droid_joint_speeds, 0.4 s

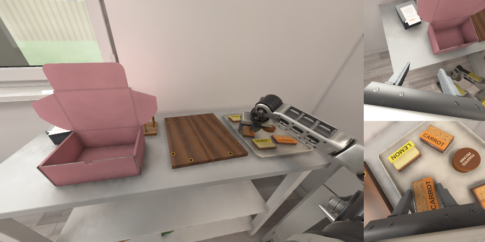R joints -9 70 19 107 -132 82 50, 418 -549 876, 41 -36 -84, -66 -75 0, 60. L joints 83 65 -38 91 -82 108 -15, 453 354 1112, 36 -35 -87, -70 -72 0, 70. Torso joints 333. Base. Head -26 32. Camera 121 -39 1228, 76 -37 -53, -44 -90 0

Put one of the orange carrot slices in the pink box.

[0.00, 0.01, 0.05, 0.02, 0.02, 0.04, -0.01, 0.50, 0.00, 0.00, 0.00, 0.00, 0.00, 0.00, 0.00, 0.36, 0.000, 0.000, 0.000, 0.000, 0.00, 0.00]
